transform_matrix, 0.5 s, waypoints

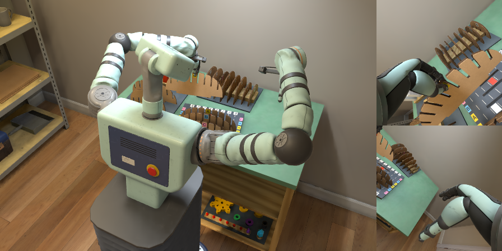R 336 -353 473, 0 0 -100, 100 0 0, 81, tips 13 -10 103, 18 89 104, 3 90 105. L 600 110 252, -12 -1 -99, -98 -15 12, 0, tips 14 -33 104, 18 -47 105, 3 -46 106. Base. Camera -682 -498 1190, 66 34 -67, 45 -89 0
right matrix: 0.001 1.000 -0.002 0.336 1.000 -0.001 -0.001 -0.353 -0.001 -0.002 -1.000 0.473; gripper: 0.081; thumb: 0.013 -0.010 0.103; index: 0.018 0.089 0.104; middle: 0.003 0.090 0.105
left matrix: 0.149 -0.981 -0.121 0.600 -0.989 -0.149 -0.011 0.110 -0.008 0.121 -0.993 0.252; gripper: 0.000; thumb: 0.014 -0.033 0.104; index: 0.018 -0.047 0.105; middle: 0.003 -0.046 0.106
base: 0.000 0.000 0.000

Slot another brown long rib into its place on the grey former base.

right matrix: 0.000 1.000 -0.002 0.335 1.000 0.000 0.001 -0.354 0.001 -0.002 -1.000 0.473
left matrix: 0.190 -0.959 -0.208 0.584 -0.982 -0.188 -0.032 0.016 -0.008 0.210 -0.978 0.196; thumb: 0.017 -0.051 0.096; index: 0.017 -0.038 0.100; middle: 0.004 -0.040 0.103
